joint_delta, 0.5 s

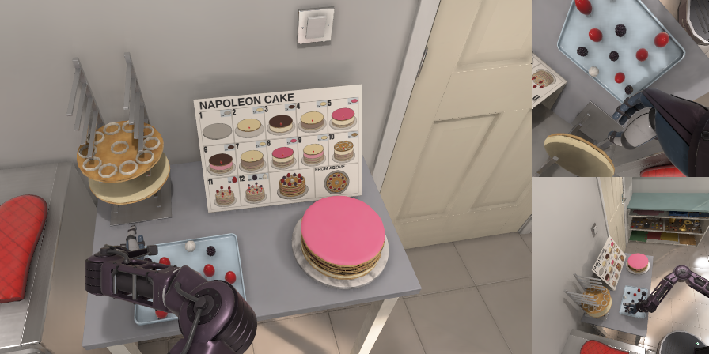R joints 96 24 -113 95 47 -54 -97, 631 -26 934, 97 19 -16, -16 -3 -99, 19, tips 12 24 104, 20 55 105, 5 55 106, -9 34 55, -18 32 50. Torso joints 624. Base. Camera 140 -344 1721, 65 4 -76, 5 -100 -1

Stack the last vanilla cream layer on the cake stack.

R477417509323557572407500t500500500i500500500m499500500r500500499l500500500 B500500500
